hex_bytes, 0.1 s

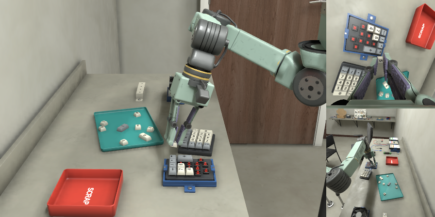R 25 422 822, -31 94 -13, -92 -33 -21, 14. Base. Camera 498, 0 39 92, 100 1 0

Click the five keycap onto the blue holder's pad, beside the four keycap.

8D17AE82491D7878DEEA9800800800
